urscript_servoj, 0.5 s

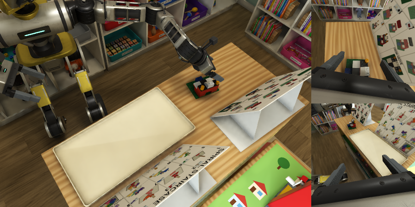R joints 55 33 -24 134 -98 88 -1, 363 -43 238, 31 76 -57, 95 -25 19, 110. L joints 76 71 -67 78 -142 92 80, 478 637 138, 14 71 -69, 98 -19 0, 107. Torso joints 268. Camera 973 78 902, -48 27 -83, 44 90 4
servoj([0.9668, 0.5801, -0.4261, 2.3343, -1.7084, 1.5301, -0.0206]) # right
rq_move(0) # right
servoj([1.3339, 1.2366, -1.1776, 1.3583, -2.4856, 1.6058, 1.3982]) # left
rq_move(6) # left
set_torso([0.268])

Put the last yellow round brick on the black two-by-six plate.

servoj([0.9685, 0.5798, -0.4264, 2.3339, -1.7085, 1.5310, -0.0197]) # right
servoj([1.2890, 1.7045, -1.1704, 1.9656, -2.2608, 1.4622, 1.3195]) # left
rq_move(0) # left
